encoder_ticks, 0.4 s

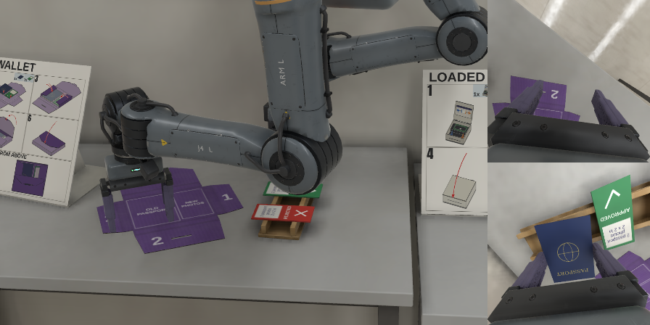R joints -36 2 -1 119 -2 -83 4, 219 -242 862, 0 -1 -100, -1 100 -1, 87. L joints -10 -2 -8 104 -31 -96 -13, 356 146 891, 0 0 -100, 78 63 0, 94. Torso joints 594. Base. Camera -360 1237 1585, 38 -82 -42, -92 -39 -6
1635,2067,2035,3407,2021,1104,2092,87,1937,2027,1961,3236,1690,959,1904,94,594,0,0,2048

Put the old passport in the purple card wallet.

1784,2123,1870,3332,2143,1038,2312,83,1937,2027,1961,3236,1690,959,1904,94,594,0,0,2048
